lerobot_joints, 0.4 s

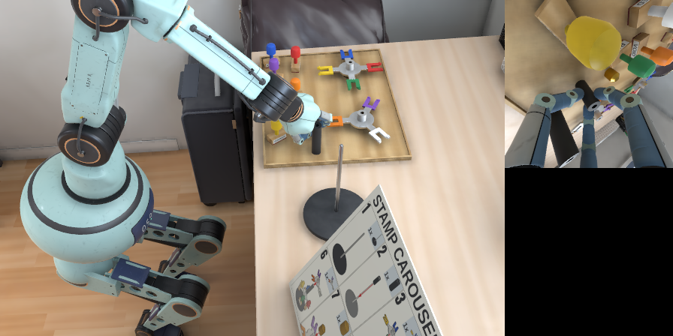R joints -3 3 118 55 41 -104, 469 158 788, 26 56 -79, 34 71 61, 19, tips 0 -17 146, 15 8 146, -15 8 146. Torso joints 9. Base. Camera 573 -740 1644, -19 64 -74, 98 21 -7
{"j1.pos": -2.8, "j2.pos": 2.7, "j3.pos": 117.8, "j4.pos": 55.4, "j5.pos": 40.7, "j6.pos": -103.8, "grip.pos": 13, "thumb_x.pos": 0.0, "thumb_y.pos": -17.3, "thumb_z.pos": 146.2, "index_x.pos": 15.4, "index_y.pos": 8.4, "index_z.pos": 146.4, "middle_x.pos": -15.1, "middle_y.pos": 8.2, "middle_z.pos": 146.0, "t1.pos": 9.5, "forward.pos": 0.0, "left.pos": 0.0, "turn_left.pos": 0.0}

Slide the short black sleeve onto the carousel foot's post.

{"j1.pos": -3.0, "j2.pos": -1.1, "j3.pos": 116.9, "j4.pos": 51.6, "j5.pos": 42.1, "j6.pos": -96.8, "grip.pos": 2, "thumb_x.pos": 0.0, "thumb_y.pos": -9.3, "thumb_z.pos": 142.8, "index_x.pos": 4.4, "index_y.pos": 2.5, "index_z.pos": 141.1, "middle_x.pos": -5.1, "middle_y.pos": 3.3, "middle_z.pos": 141.0, "t1.pos": 9.5, "forward.pos": 0.0, "left.pos": -0.2, "turn_left.pos": 0.0}
